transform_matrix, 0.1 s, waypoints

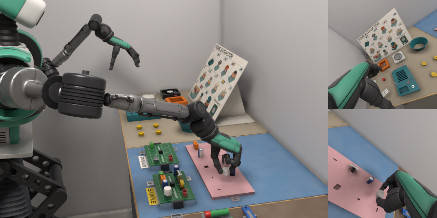R 610 -375 59, 0 0 -100, 98 -17 0, 8, tips 15 30 124, 15 61 125, 7 44 70, -10 40 62, -21 39 56. L 478 332 233, 0 0 -100, -100 0 0, 96, tips 15 12 123, 21 -106 124, 4 -106 125, -13 -107 122, -28 -104 102. Base. Camera 141 -1266 622, 28 89 -35, 95 -32 -4
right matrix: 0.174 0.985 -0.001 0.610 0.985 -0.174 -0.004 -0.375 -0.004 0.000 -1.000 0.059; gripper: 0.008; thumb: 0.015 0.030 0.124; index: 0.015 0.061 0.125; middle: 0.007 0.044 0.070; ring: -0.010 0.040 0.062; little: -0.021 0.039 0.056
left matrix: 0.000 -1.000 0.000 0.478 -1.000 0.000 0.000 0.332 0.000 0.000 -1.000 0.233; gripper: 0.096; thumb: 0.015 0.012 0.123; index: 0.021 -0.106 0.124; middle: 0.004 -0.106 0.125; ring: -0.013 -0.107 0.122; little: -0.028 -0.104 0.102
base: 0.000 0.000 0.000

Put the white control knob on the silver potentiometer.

right matrix: 0.181 0.983 -0.004 0.596 0.983 -0.181 0.003 -0.357 0.003 -0.004 -1.000 0.073; gripper: 0.000; thumb: 0.016 0.040 0.120; index: 0.016 0.052 0.122; middle: 0.007 0.043 0.069; ring: -0.010 0.040 0.061; little: -0.020 0.040 0.054
left matrix: 0.000 -1.000 0.000 0.478 -1.000 0.000 0.000 0.333 0.000 0.000 -1.000 0.233
